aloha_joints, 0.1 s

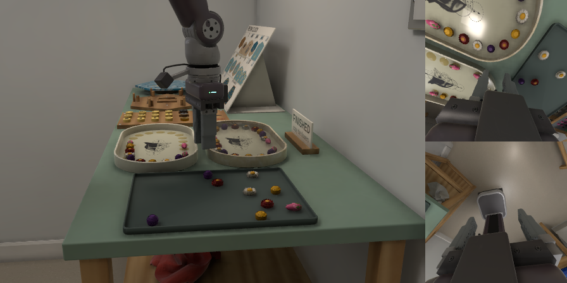R joints -17 14 15 128 0 23 17, 334 -106 234, 0 0 -100, 0 -100 0, 94. L joints 55 45 43 62 0 30 -7, 312 552 57, 0 1 -100, 74 -67 0, 34. Torso joints 813. Base. Camera 708 -193 304, -43 86 -28, 89 45 -1
[0.963, 0.794, 0.746, 1.076, -0.008, 0.518, -0.116, 0.36, -0.291, 0.246, 0.257, 2.232, -0.001, 0.407, 0.291, 1.00, 0.813, 0.000, 0.000, 0.000]

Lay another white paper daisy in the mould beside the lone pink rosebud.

[0.844, 0.808, 0.733, 1.065, 0.006, 0.530, 0.105, 0.36, -0.291, 0.246, 0.257, 2.232, 0.001, 0.407, 0.290, 1.00, 0.813, 0.000, 0.000, 0.000]
